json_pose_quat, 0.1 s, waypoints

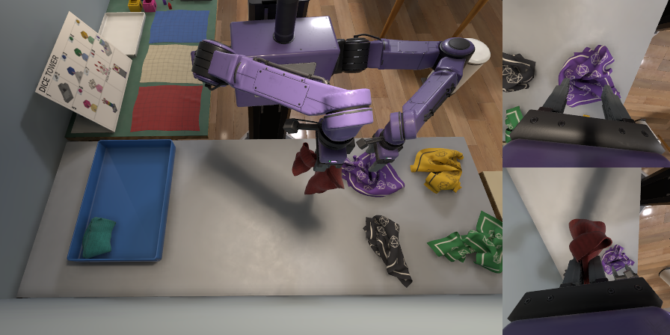R 499 30 1172, 0 0 -100, -99 13 0, 15. L 391 287 932, 0 0 -100, -99 12 0, 61. Base. Camera 766 -151 1757, -42 2 -91, 8 100 -1
{"right": {"position": [0.499, 0.030, 1.172], "rotation": [0.001, 0.660, -0.751, 0.001], "gripper": 0.015}, "left": {"position": [0.391, 0.287, 0.932], "rotation": [0.001, 0.662, -0.750, -0.001], "gripper": 0.061}, "base": [0.000, 0.000, 0.000]}

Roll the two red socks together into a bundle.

{"right": {"position": [0.500, 0.029, 1.173], "rotation": [-0.002, 0.658, -0.753, 0.001], "gripper": 0.013}, "left": {"rotation": [0.000, 0.662, -0.749, 0.002]}}
